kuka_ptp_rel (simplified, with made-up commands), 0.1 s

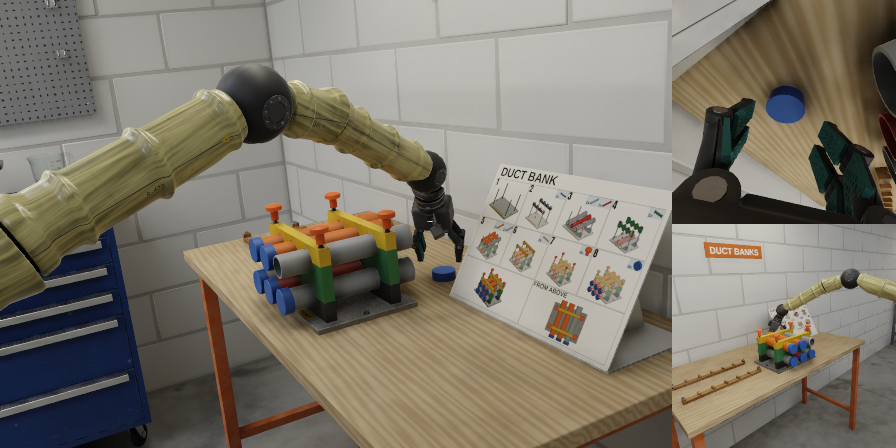R joints 116 22 5 53 0 -37 -30, 1062 -485 73, 46 8 -88, -15 99 1, 74. Torso joints 566. Base. Camera -256 -976 526, 84 48 -25, 47 -88 -10

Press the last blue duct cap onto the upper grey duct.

PTP_REL {A1 -1.54, A2 -0.11, A3 0.52, A4 -2.16, A5 0.04, A6 -1.25, A7 -0.49}
